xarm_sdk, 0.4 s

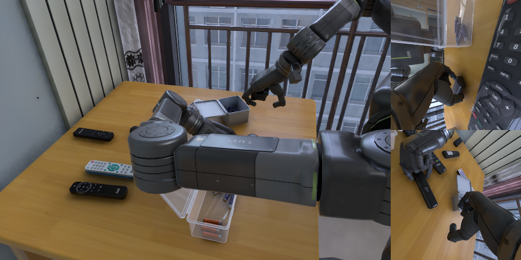R 441 -114 95, 0 -19 -98, 91 41 -8, 30, tips 16 16 107, 16 78 108, 6 43 75, -10 41 66, -21 39 59. L 449 50 15, -7 -64 -77, 99 -11 0, 24, tips 15 -19 124, 15 -73 125, 6 -43 72, -10 -41 64, -22 -39 57. Base. Camera 51 588 573, 57 -58 -58, -74 -67 -5
right.set_servo_cartesian([441.5, -114.4, 95.4, -175.2, 9.9, 114.8])
right.set_gripper_position(267)
right.move_thumb(15.7, 15.5, 107.3)
right.move_index(15.9, 78.0, 107.7)
right.move_middle(6.5, 43.3, 74.7)
right.move_ring(-9.8, 40.7, 66.2)
right.move_little(-21.5, 39.2, 59.3)
left.set_servo_cartesian([449.1, 49.8, 15.1, -180.0, 40.1, 83.6])
left.set_gripper_position(212)
left.move_thumb(15.0, -19.2, 124.4)
left.move_index(15.2, -73.5, 125.4)
left.move_middle(6.2, -42.9, 72.1)
left.move_ring(-10.3, -40.6, 63.8)
left.move_little(-21.8, -39.4, 57.0)
base.move(0.0, 0.0, 0.0)

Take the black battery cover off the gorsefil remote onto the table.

right.set_servo_cartesian([439.7, -49.1, 53.5, -180.1, 13.6, 87.2])
right.set_gripper_position(268)
right.move_thumb(15.9, 15.3, 107.5)
right.move_index(16.1, 78.4, 107.5)
right.move_middle(6.5, 43.4, 74.9)
right.move_ring(-9.8, 39.7, 66.2)
right.move_little(-21.1, 39.2, 58.9)
left.set_servo_cartesian([449.0, 50.5, 15.4, -180.0, 40.1, 83.6])
left.set_gripper_position(35)
left.move_thumb(16.4, -34.8, 121.1)
left.move_index(16.7, -57.9, 121.9)
left.move_middle(6.2, -43.6, 73.0)
left.move_ring(-10.4, -40.4, 64.6)
left.move_little(-21.0, -39.0, 58.5)
base.move(0.0, -0.1, 0.0)
